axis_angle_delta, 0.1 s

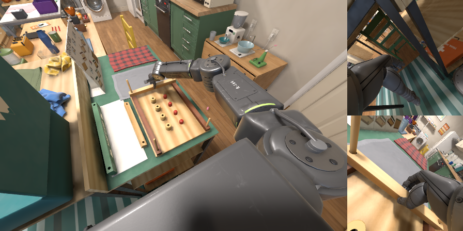R 709 -201 885, 5 2 -100, 100 -1 5, 20, tips 13 23 104, 19 55 106, 4 55 105, -8 36 47, -19 35 43. L 141 321 716, 0 0 -100, -100 0 0, 81, tips 13 10 103, 18 -89 104, 3 -90 105, -11 -90 102, -24 -88 86. Base. Camera 115 -32 1431, 50 -26 -83, -47 -88 0

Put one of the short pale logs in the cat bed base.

right position: 0.0 0.0 -0.4; gripper: 0.5; thumb: 0.4 3.4 -1.6; index: -0.2 -2.0 -0.8; middle: 0.0 -1.6 -0.7; ring: 0.0 -0.1 0.1; little: 0.0 0.0 0.0
left position: 0.0 0.0 0.0; rotation: 0.27 -0.96 -0.02 0.1
base: 0.0 0.0 0.0
